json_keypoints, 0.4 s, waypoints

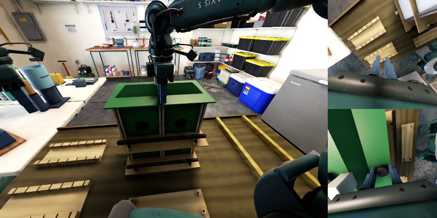R 435 -124 376, 0 0 -100, -99 13 0, 35. L 487 266 380, 0 0 -100, -83 -56 0, 14. Base. Head -18 35. Camera 113 -28 562, 78 -25 -58, -30 -95 0
{"right": {"points": [434.6, -123.8, 495.6, 462.1, -127.7, 375.7, 407.7, -120.5, 375.6]}, "left": {"points": [487.1, 266.5, 499.8, 473.0, 256.6, 379.9, 500.8, 275.5, 379.8]}, "base": [0.0, 0.0, 0.000], "head": [-0.310, 0.619]}

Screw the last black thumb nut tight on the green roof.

{"right": {"points": [435.3, -122.6, 496.6, 453.9, -103.0, 376.5, 415.4, -142.0, 376.7]}, "left": {"points": [487.3, 267.1, 499.4, 473.2, 257.0, 379.5, 500.9, 275.9, 379.4]}, "base": [-0.1, -0.2, 0.000], "head": [-0.308, 0.618]}
